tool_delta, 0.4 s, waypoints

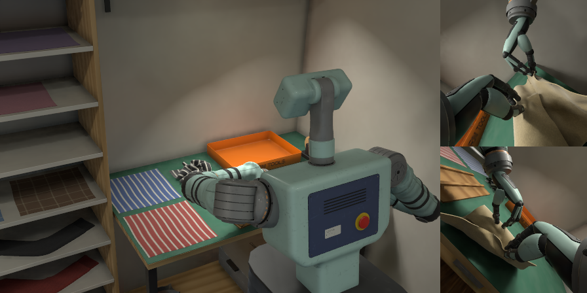R 337 955 1561, -13 97 20, -54 -23 81, 0, tips 12 32 105, 18 40 105, 4 39 106. L 262 964 1587, 35 91 23, -75 42 -50, 8, tips 13 -29 104, 18 -50 106, 3 -50 105. Base. Camera 1013, 1 44 90, 100 -2 0

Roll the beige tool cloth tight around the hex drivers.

R499518494496500500500t504530485i497483491m501489494 L500501502500500500504t500504502i500500500m500500500 B500500500
